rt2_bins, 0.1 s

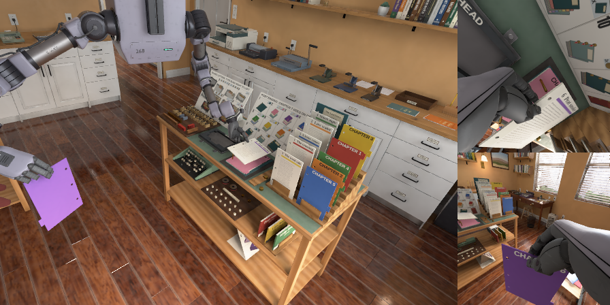R 420 -481 307, -19 49 -85, 81 56 15, 0, tips 15 42 124, 21 53 125, 5 52 125, -12 43 56, -28 40 51. L 255 431 84, 96 18 -21, 21 3 98, 0, tips 15 -42 124, 21 -54 125, 5 -53 124, -12 -43 56, -28 -40 51. Base. Camera 1238 -385 867, -67 48 -56, 53 84 8

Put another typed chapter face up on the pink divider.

0 128 128 128 128 128 128 255 128 128 128 128 128 128 128 128 128 128 128 128 128 128 128 128 128 127 130 127 128 255 128 128 128 128 128 128 128 128 128 128 128 128 128 128 128 128 128 128
